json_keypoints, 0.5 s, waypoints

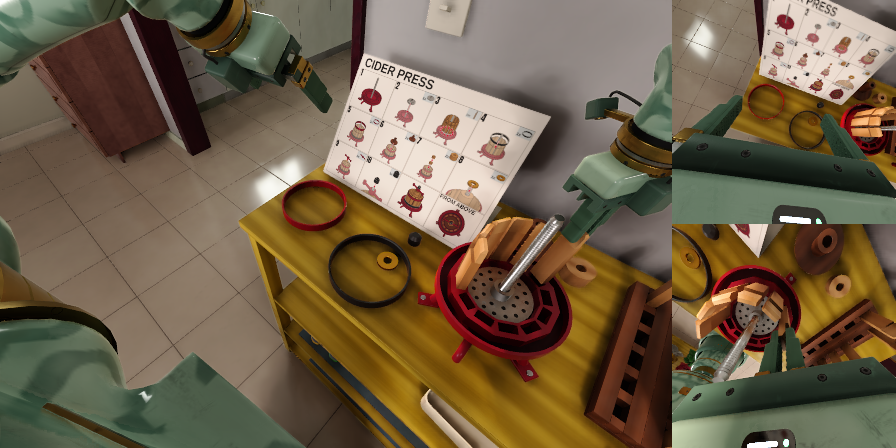R 560 -78 1001, 0 0 -100, 78 -63 0, 7. L 456 329 1131, 63 0 -77, -1 -100 0, 110. Base. Camera 147 44 1331, 55 37 -75, 55 -83 0
{"right": {"points": [560.9, -77.3, 1121.4, 549.8, -69.0, 1001.4, 571.0, -86.2, 1001.4]}, "left": {"points": [380.3, 329.9, 1223.5, 456.0, 264.3, 1130.8, 456.7, 394.3, 1130.5]}, "base": [0.0, 0.0, 0.000]}

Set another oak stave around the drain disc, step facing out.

{"right": {"points": [558.7, -78.5, 1104.1, 550.6, -70.8, 984.2, 566.3, -83.5, 984.1]}, "left": {"points": [380.4, 330.2, 1223.9, 455.6, 263.8, 1131.4, 456.9, 393.8, 1130.4]}}
